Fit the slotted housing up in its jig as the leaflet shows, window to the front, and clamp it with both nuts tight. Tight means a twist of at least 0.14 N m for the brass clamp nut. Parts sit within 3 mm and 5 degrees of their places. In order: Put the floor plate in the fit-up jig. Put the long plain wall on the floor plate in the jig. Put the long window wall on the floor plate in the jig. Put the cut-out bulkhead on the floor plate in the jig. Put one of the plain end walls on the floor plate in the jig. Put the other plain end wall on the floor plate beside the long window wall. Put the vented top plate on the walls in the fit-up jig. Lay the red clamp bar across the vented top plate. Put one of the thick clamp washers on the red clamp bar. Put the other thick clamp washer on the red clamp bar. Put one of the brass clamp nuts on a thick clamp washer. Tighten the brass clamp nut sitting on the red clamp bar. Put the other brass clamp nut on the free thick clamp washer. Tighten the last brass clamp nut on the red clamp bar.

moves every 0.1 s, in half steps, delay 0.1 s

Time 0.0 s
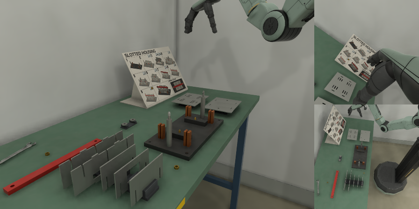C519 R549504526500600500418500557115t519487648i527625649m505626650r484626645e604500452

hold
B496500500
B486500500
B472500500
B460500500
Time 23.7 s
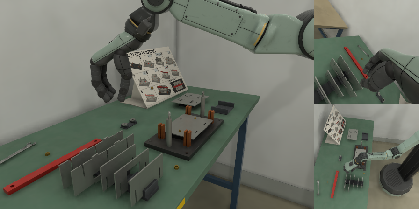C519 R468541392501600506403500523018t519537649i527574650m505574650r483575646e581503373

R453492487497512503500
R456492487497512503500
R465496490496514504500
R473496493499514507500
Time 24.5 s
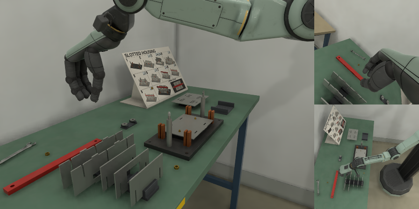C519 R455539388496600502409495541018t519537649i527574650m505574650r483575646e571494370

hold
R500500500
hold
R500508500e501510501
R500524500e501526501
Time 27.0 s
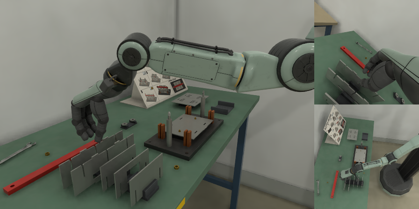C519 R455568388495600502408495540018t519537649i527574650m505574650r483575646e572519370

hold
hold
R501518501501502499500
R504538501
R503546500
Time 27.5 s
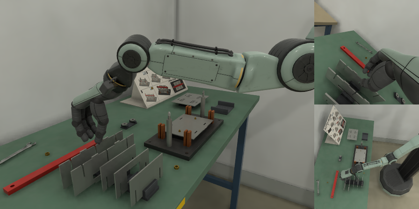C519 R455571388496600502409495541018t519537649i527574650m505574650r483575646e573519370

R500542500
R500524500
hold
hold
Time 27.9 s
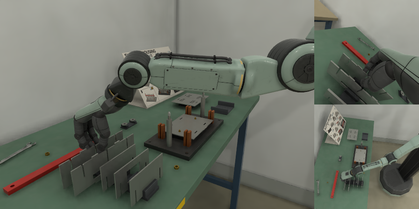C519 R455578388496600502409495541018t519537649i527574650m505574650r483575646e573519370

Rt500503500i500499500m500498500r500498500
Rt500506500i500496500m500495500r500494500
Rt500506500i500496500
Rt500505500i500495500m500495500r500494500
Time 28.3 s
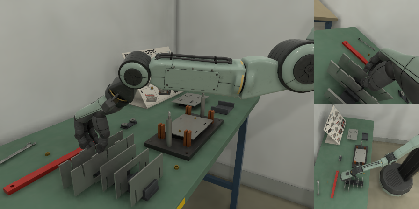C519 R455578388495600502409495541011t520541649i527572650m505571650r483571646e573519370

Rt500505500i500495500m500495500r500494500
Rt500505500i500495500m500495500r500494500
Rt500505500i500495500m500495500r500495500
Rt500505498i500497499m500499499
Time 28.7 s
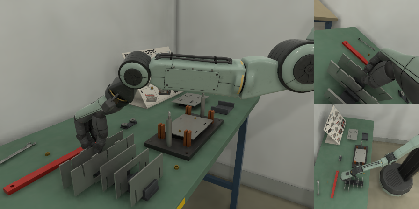C519 R455578388495600502409495541001t520546649i527567650m505565650r483564646e573519370

Rt501514494i500492496m500498498
Rt502522490i499487494m501496497
Rt503523490i499486494m501494497
Ri499485494r500499499
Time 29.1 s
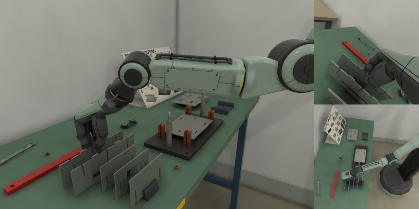C519 R455578388496600502409495541000t520549648i527567650m506565649r483562646e573519370

R500494500r501495498
R503478503t502521491
R508460508
R525444525t502522491r500498499
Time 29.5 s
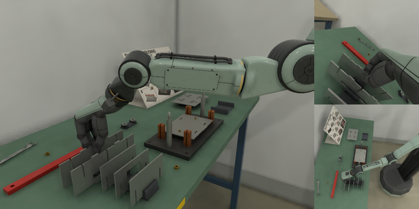C519 R456576389496600502409495541000t520549648i527567650m506564649r484561645e574520370

R544434544
R557438557
R561448564
R562456565
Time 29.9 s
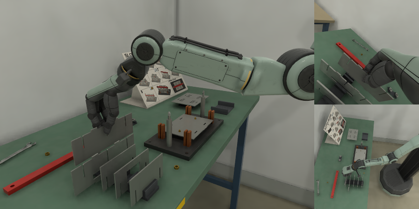C519 R466563398495600502409494541000t520549648i527567650m506564649r483561645e582527375

R564458566
R568462568
R569466569
R569476572
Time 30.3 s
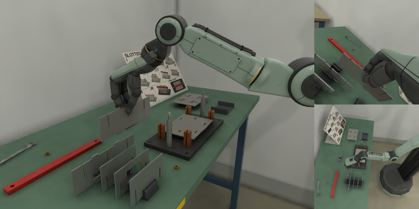C519 R480555413495600502409494541000t520549648i527567650m506564649r483561645e590532381

R571482573
R571492573
R571498573
R572504572
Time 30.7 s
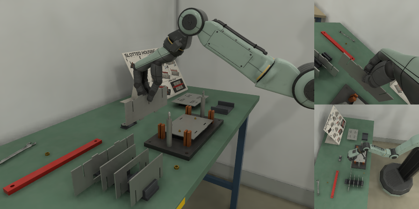C519 R497553431495600502409495541000t520549648i527567650m506564649r483561645e598536387

R571508571500500500500
R568514568
R562518562
R547522547
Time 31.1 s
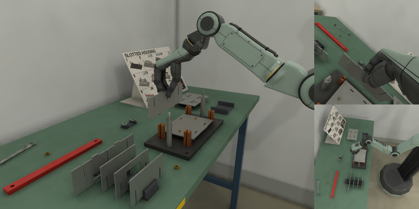C519 R512556446495600502409494540000t520549648i527567650m506564649r483561645e607539391

R528524528
R513516513
hold
R500496500500500500500
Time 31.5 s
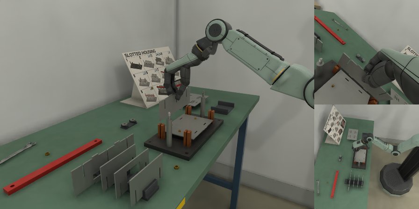C519 R516560450495600502409494540000t520549648i527567650m506564649r483561645e610540392

hold
hold
R503502500501498501500
R504506499
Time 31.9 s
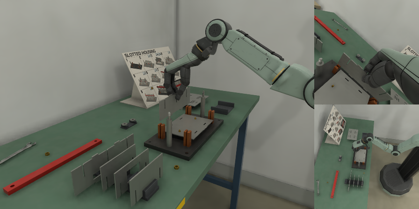C519 R516560450495600502409494540000t520549648i527567650m506564649r483561645e610540392

R504504499501498501500
R500502500
R500516500
R501530499
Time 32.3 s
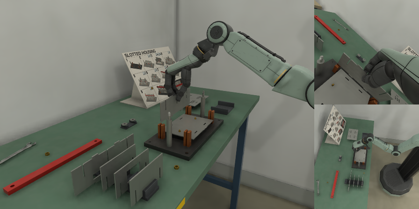C519 R516561450494600503408493539000t520549648i527567650m506564649r483561645e611540391

R501536499
R500532500
R500524500
R501516499
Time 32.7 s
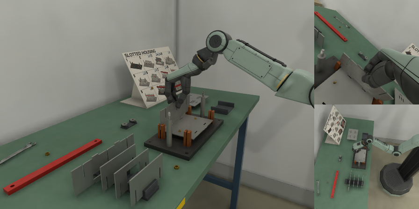C519 R516570450494600503408493539000t520549648i527567650m506564649r483561645e613542390

R501508499
Rt501521491m500496498r501498499
hold
hold
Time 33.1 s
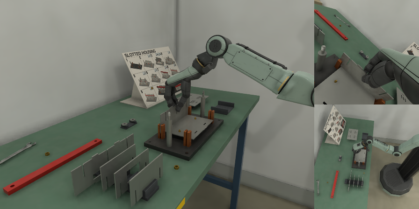C519 R516571450494600503408493539000t520549648i527567650m506564649r484561645e613542389

R500500500t501511496i500492497m500498499r500499499
Rt501500500i500499500m501500500r499500500
Rt500499500i500501500m500501500r500501500
Rr500501500
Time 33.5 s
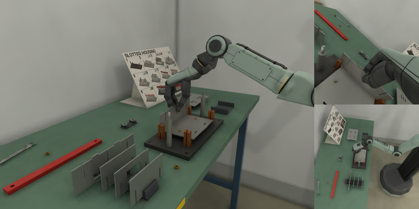C519 R516571450494600503408493539001t520547648i527568650m506565649r484561645e613542389

Rt500500499i500501500m500501500r500501500
Rt500499500i500501500m500501500r500502500
Rt500495500i500505500m500505500r500505500
Rt499494500m500506500r500508500
Ri500503500r500509500
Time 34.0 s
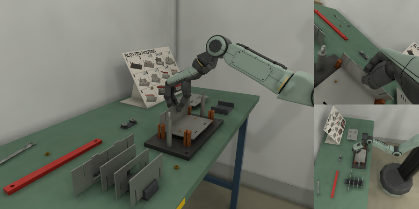C519 R516571450494600503408493539007t520544648i527572650m506569649r484565645e613542389

Rt500497501i501500500m500502501
R500490500
R500470500i500499500
R500456500
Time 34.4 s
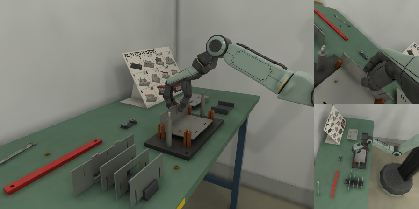C519 R516570450494600503408493539013t520540649i528573650m506572650r484573645e613541390

R500454500
R500466500
R500484500
hold
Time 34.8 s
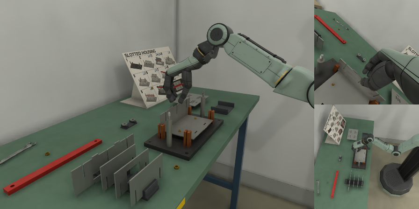C519 R516561450494600503408493539013t520540649i527572650m506572650r484573645e611540391

R500500500
hold
R493500490t500498500i500502500m500503500r500502500
R480500475
R466502455r500502500
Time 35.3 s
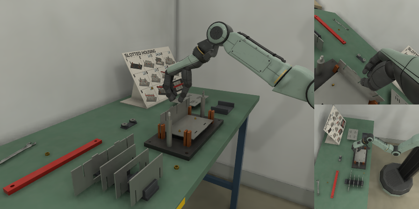C519 R515561448494600503408493539015t520539649i527573650m506573650r484574645e610540390

R450502436
R442502425
R439500419
R438500418500502500500
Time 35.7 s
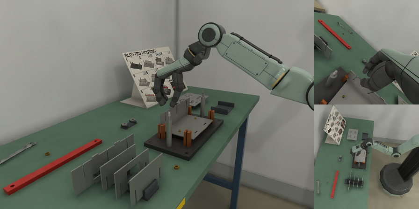C519 R503562432494600503408494539018t519538649i527574650m506575650r484575645e605540385

R438500418
R439502419
R439502419
R436500419
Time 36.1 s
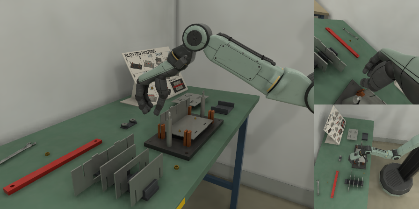C519 R489562414495600503409494540018t519538649i527574650m506575650r484575645e598537379

R438500418
R439500419499500499500
R439502419
R438504421499500501500
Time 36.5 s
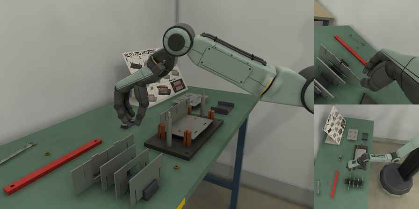C519 R477562398496600502409495540018t519538649i527574650m506575650r484575645e588532373

R441510424
R453518439
R472528460
R486526480
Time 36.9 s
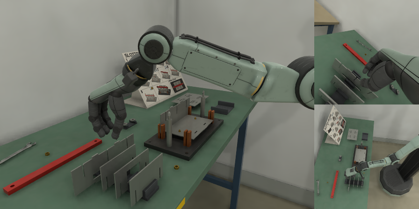C519 R465567383496600502408495540018t519538649i527574650m506575650r484575645e581527367

hold
R500502500
hold
hold
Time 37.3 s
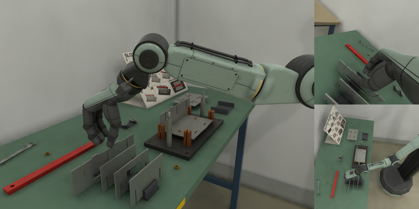C519 R464568382495600502409495540018t519538649i527574650m506575650r484575645e581527367

R501518501
R503538503
R503546503
R500542500
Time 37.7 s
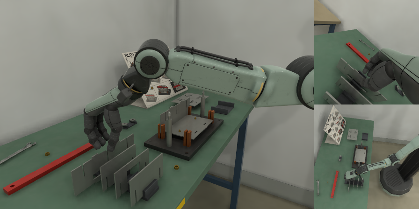C519 R464574382495600502408495540018t519538649i527574650m506575650r484575645e582528367

R501526499
hold
hold
hold
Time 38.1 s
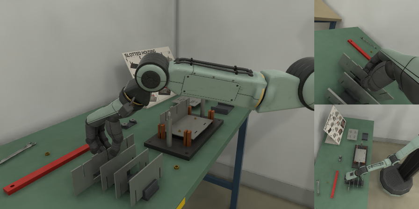C519 R465578382495600502409495540018t519538649i527574650m506575650r484575645e583528367

hold
Rt500505500i500496500m500496500r500497500
Rt500506500i500495500m500495500r500496500
Rt500506500i500494500m500494500r500496500
Rt500505500i500494500m500494500r500495500
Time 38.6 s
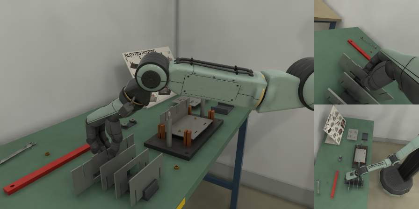C519 R465578382495600502409495540009t520543649i527570650m506571650r484572645e583529367

Rt500505500i500494500m500494500r500495500
Rt500505500i500494500m500494500r500495500
Rt500505498i500496498m500499499r500494500
Rt501515494i500491496m500498498r500494500
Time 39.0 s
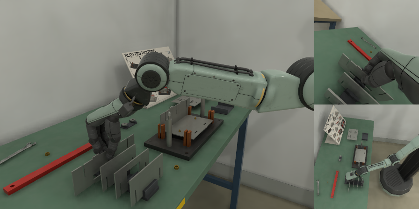C519 R465578382495600502409494540000t520546650i527566651m506564650r484566645e583528367

R501490501t502524490i499487494m500496497
R504466501t503524490i499485494m500495497
R516438504i499483493m500494497r500498500
R534414508
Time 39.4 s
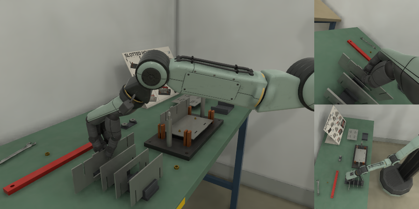C519 R466572382495600502409494540000t520549648i527566650m505564649r483561646e584529367

R548406511r501496498
R558408513r501495498
R565412517
R569416521
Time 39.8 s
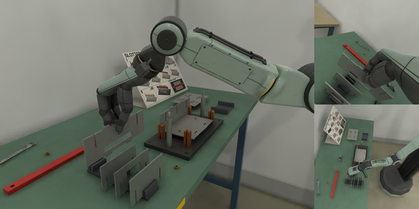C519 R476554385494600502409494540000t520548648i527566650m505563649r484560645e589533368

R574426528
R581442541
R583462555
R585482565
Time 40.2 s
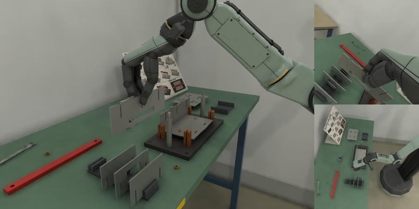C519 R495539394494600502409493540000t520548648i527566650m505563649r484560645e595537372

R582502571
R579518573
R575528575
R571534576
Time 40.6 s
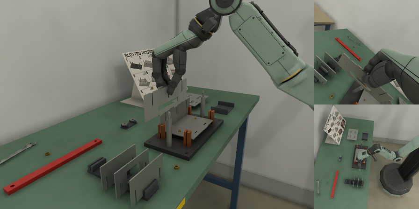C519 R511542408494600502409494540000t520548648i527566650m505563649r484560645e607542377

R569536575
R569536575
R568536573t501523491
R567538572
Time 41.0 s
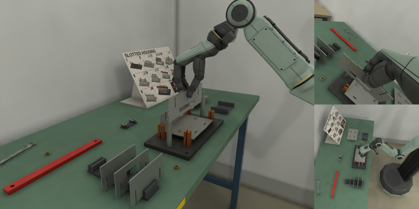C519 R526550424495600502408494540000t520548648i527566650m505563649r484560645e619546380

R557540559
R538538538
R520528520
R507512507
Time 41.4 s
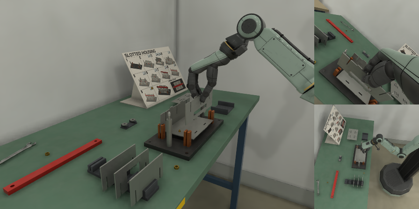C519 R537559436495600501409495540000t520548648i527566650m505563649r484560645e626548380

hold
hold
hold
hold
hold
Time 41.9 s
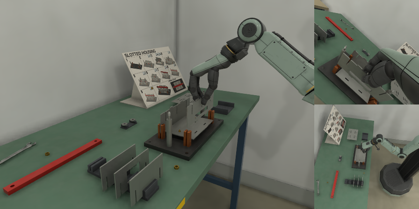C519 R537559436495600502409495540000t520548648i527566650m505563649r484560645e626548380

R500496500
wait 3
R501512499501500501500
R501526499503500503500
R501532499
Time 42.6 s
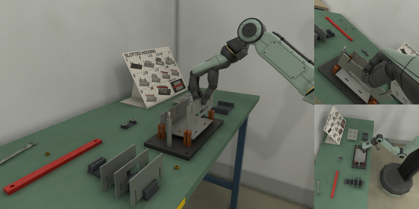C519 R537562436494600503409493540000t520548648i527566650m505563649r484560645e628548378

R501532499
R501530501
R501524501
R501518499
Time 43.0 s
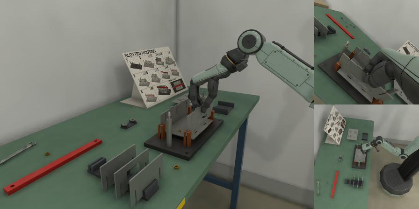C519 R537569436494600503409493540000t520548648i527566650m505563649r484560645e630549376

R501512499
hold
R500500500
Ri499483493m501496498r501496498
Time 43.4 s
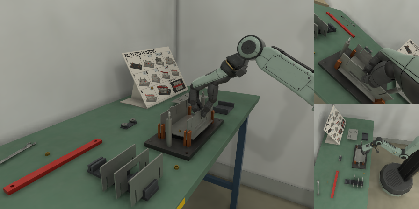C519 R537571436494600503409493540000t520548648i527566650m505563649r484560645e631549376

hold
R500500500t500517494i499487495m500497499r501497498
Rt500506498i500496498m500499499r500499500
Rt500499500i500501500m499500500r499500500
Rm500501500r500501500
Ri500501500m500501500r500501500
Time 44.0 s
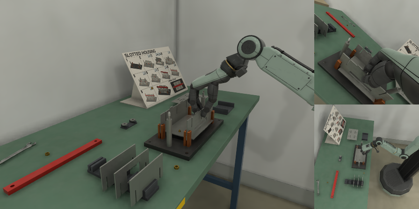C519 R537571436494600503409493540000t520546649i527567650m505564649r483560646e631549376

Rt500500499m500501500r500502500
Rt500497500i500503500m500503500r500503500
Rt500493500i500506500m500506500r500508500
Ri500505499m500506500r500510500
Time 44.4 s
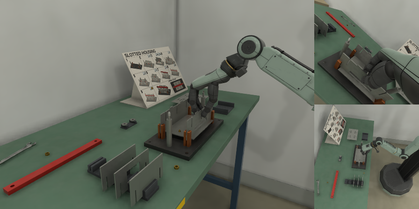C519 R537571436494600503409493540007t520543649i527571650m505568649r484565645e631549376

Rt500497500i500502499r500508500
R500498500
R500480500
R500462500
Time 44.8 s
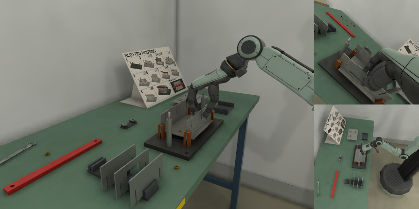C519 R537571436494600503409493540013t520540649i528573649m505572649r484573645e630549376

R500454500
R501458499
R500474500
hold
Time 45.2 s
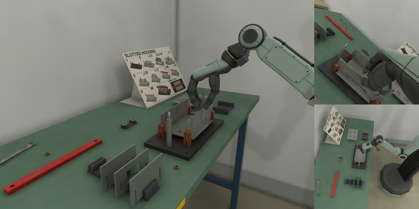C519 R537561436493600503409493540013t520540649i528573649m505572649r484573646e628548378

hold
hold
hold
R486494483t499498500i500502500m500503500r500503500
R470490465
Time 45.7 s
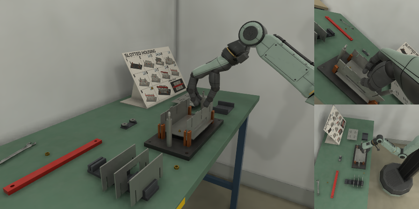C519 R537561436494600503409493540013t520540649i528573649m505572649r484573646e627548378

R456486445r500502500
R445482431t500499500
R438480424
R435482421
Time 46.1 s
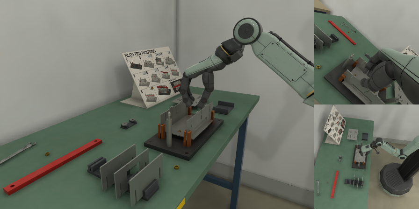C519 R526558423494600503409493540018t519538649i528575649m505574649r484575646e621547376

R436488419499500499500
R435490418
R433496419
R433500419
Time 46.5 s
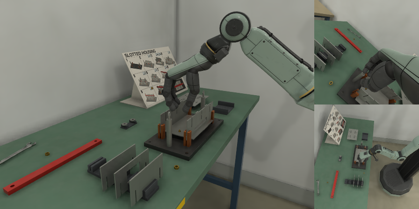C519 R512555405495600503409494540018t519538649i528575649m505575649r484575646e612545372

R436506419
R436512419
R435518421
R436522422499500501500
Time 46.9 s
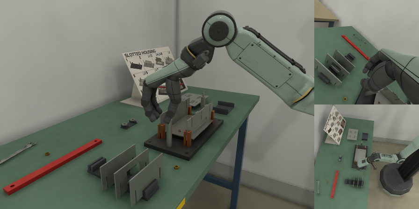C519 R498557387495600503409494540018t519538649i528575649m505575649r484575646e604542367

R439528425
R445534431
R463538452499498501500
R480536475
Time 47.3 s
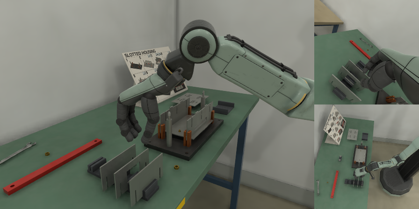C519 R485564372495600503409495540018t519538649i528575649m505575649r484575646e597538362

R492524492499500501500
hold
hold
R501500501
